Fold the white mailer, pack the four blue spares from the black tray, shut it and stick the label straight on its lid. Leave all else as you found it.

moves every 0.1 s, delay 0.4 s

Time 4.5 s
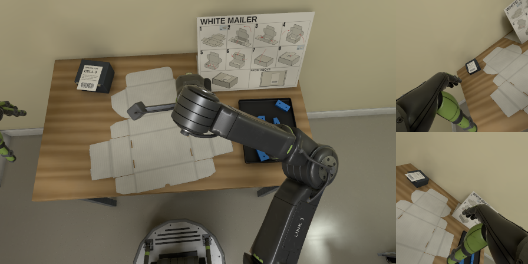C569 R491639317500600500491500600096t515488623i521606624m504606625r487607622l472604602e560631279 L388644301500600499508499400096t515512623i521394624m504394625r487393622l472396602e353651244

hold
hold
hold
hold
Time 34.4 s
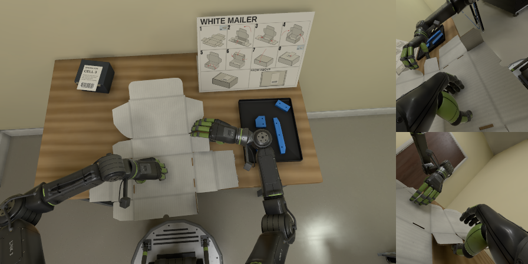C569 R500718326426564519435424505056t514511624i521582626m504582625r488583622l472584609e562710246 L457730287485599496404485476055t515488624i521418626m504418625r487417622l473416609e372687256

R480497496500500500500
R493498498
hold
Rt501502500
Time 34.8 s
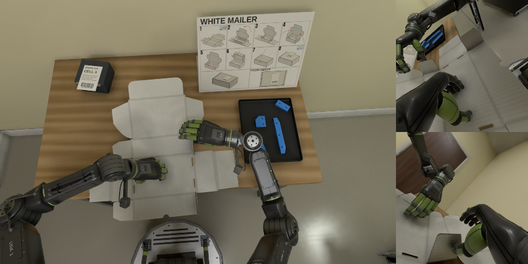C569 R489711321427566519434425505057t514510625i521582626m504582625r488583622l472584609e564710245 L457730287485599496404485476055t515488624i521418626m504418625r487417622l473416609e372687256

Li500490499
Le506513496
Le512526490
Rt501502499 Li499490500e516532487
L499506498m500499500e518532487
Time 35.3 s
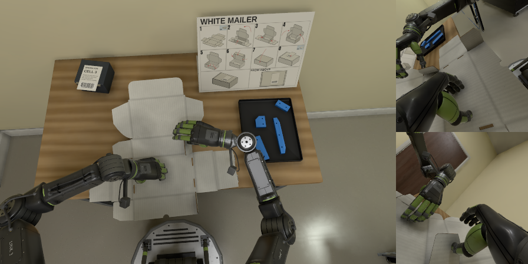C569 R486710321427566519434425505055t515512625i521582626m504582625r488583622l472584609e562711245 L457730288485599496404485476055t515488624i521418626m504418625r487417622l473416609e372687256

Le520531487
Li499491500e523530486
Rt500500501 L498507499e526528485
Le527526485
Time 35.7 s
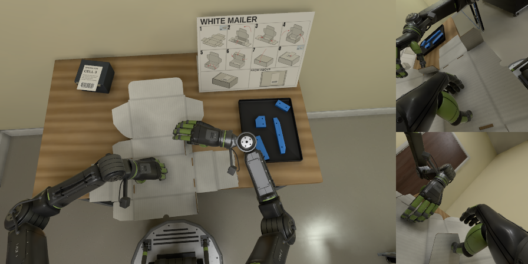C569 R486710321427566519434425505055t515512625i521582626m504582625r488583622l472584609e562711245 L457730288485599496404485476055t515488624i521417625m504419625r487417622l473416609e376696252

Le519517490
Li500492500
Rt500499500 Li500492501
hold
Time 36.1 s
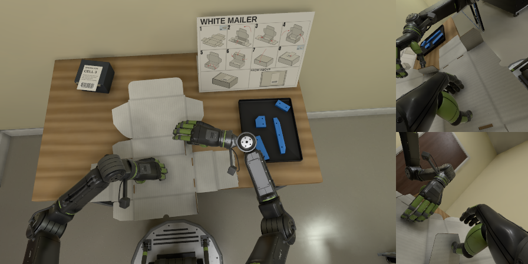C569 R486710321427566519434425505054t516513624i521582626m504582625r488583622l472584609e562711245 L457730287486599497404485476055t515488624i521417625m504418625r487417622l473416609e384708246

hold
R505495488497498493500
R509490476495496486500 L497506498i500493500
R510490474495496483500t500500499 L492496494499499503500
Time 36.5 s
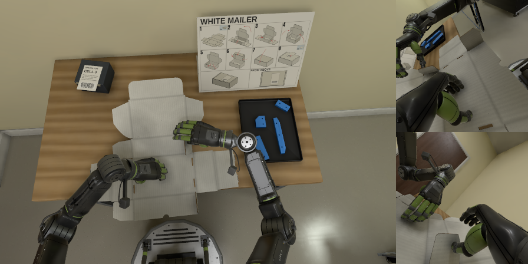C569 R486710321427566519434425505054t515513625i521582626m504582625r488583622l472584609e562711245 L457730288486599497404485476055t515488624i521417625m504418625r487417622l473416609e389712244

R507496477495497483500 L485484490499498503500
R503501481495498483500 L481476488501497499500i501501500
R501504483496498483500 L479476486503497495500i500506500
R499506484496498483500t500500501 L478484484504498490500i500507500
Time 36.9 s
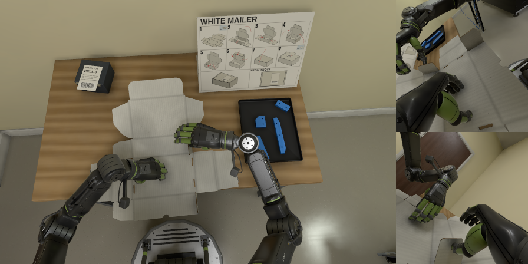C569 R488709316434574514426433505055t515512625i521582626m504582625r488583622l472584609e568707245 L457730288486599497404485476056t515488624i521417626m504418625r487417622l473416609e389712244

R497507485496499483500 L478491484504498486500
R493510485497499482500 L478495484505498484500e475509452
R488512485498499482500 L479496485506498483500
R483514484498500482500 L479497484506498483500
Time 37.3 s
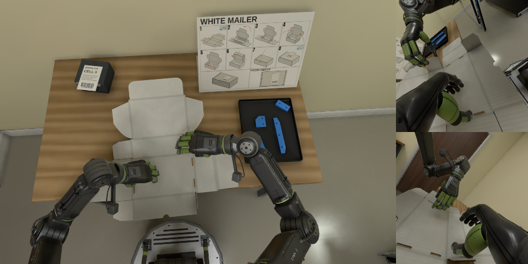C569 R491710307455589507411455506055t515512624i521582626m504582625r488583622l472584609e575699247 L450722283488599498405488472057t515488624i521413626m504418625r487417622l473416609e382711241

R480516484499500483500 L479497484506497484500
R477518484499500483500 L479497484506497484500
R477518484499500483500 L480497484506498484500
R481517487499500486500 L480498484506498483500
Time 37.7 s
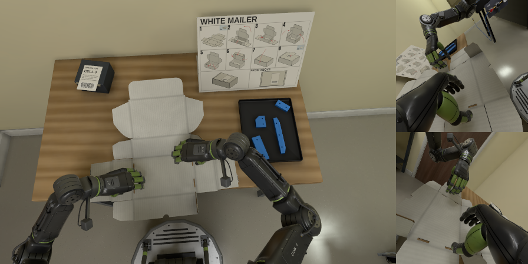C569 R489715301481598501402481507055t515512625i521582626m504582625r488583622l472584609e574695252 L441719277511599505406513469055t515488624i521418626m504418625r487417622l473416609e371714222

R486517490499500490500 L480498485506498483500
R491516494500500495500 L481499485506498484500
R495513497500500498500 L482502485506498484500
R498508498 L485509485506498483500
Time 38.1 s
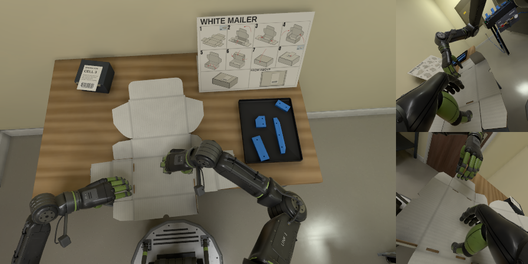C569 R481723294507600499401507507055t515512625i521582626m504582625r488583622l472584609e565696261 L433717270535592515413538468055t515488624i521418626m504418625r487417622l473416609e366713197

Ri500503500 L488518486506498484500
Ri501505501 L491527488507498484500
Ri501506501 L495530489507498485500
Ri501507501m500502501 L498519494504498491500
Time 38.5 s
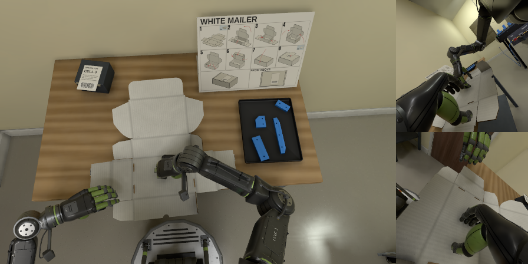C569 R476729292517599499402517507053t515512625i521579625m504581625r488583622l472584609e558698263 L425717264556579525427562469055t515488624i521418626m504418625r487417622l473416609e372714177

L500506498501499497500
Ri501508501
Ri501509501m500502501
hold
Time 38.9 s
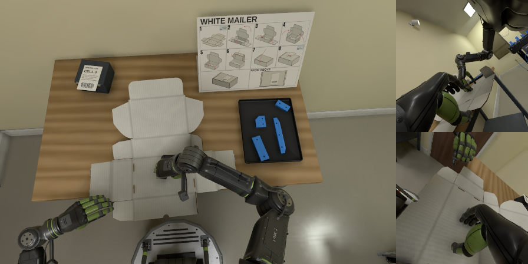C569 R476729292516599499402516508053t515512625i521578625m504581625r488583622l472584609e558698263 L421726259572560535446580475055t515488624i521418626m504418625r487417622l473416609e386718168

Ri501510500
Ri501511500 L500500502
L500501502500501500500
Ri501512500m500502501
hold
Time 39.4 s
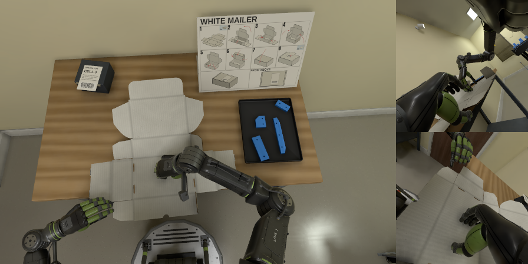C569 R476729291516599499402516508053t515512625i521578625m504581625r488583622l472584609e558698263 L421728259573557536449582475055t515488624i521418626m504418625r487417622l473416609e388718167

Ri502513500
hold
Ri502513500 L506504502
R502507499i501513500m499502501 L516512504
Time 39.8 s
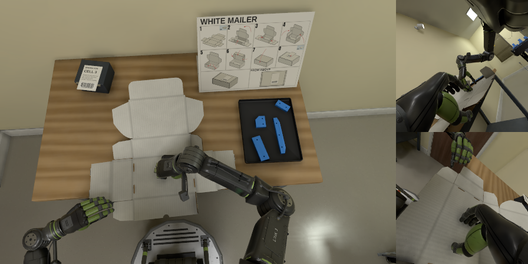C569 R476729291516599499402516508054t515512625i521580625m504582625r488583622l472584609e558698263 L421728259574557536448582475055t515488624i521418626m504418625r487417622l473416609e388718168

L523511505
R502507499 L525500504
Ri501513500 L522486504499500502500
L516475504498500503500
L515470503498500503500
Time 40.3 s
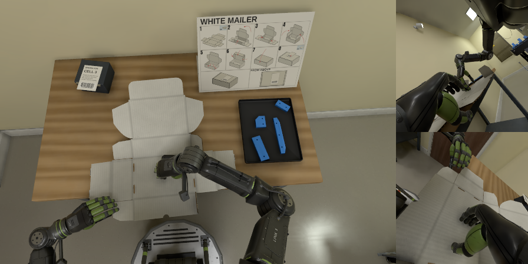C569 R476729292516599499402516507055t515512625i521581625m504582625r488583622l472584609e559698263 L426731260574557536448582475055t515488624i521418626m504418625r487417622l473416609e390719168

L518470503499500503500
Rm500500501 L523475504499499504500
L528483504498499504500t501497500
L531491504498500503500
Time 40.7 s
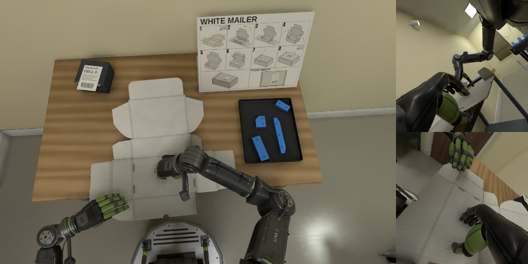C569 R477729291516599499402516507056t515512625i521582625m504583625r488583622l472584609e559698263 L434724261572560535446580474056t515489624i521418626m504418625r487417622l473416609e391720169

Ri501512499 L533500505498500503500
Rm499500500 L531509505498500504500t501496500
L527516504498500504500
L522519503498500503500t501497500
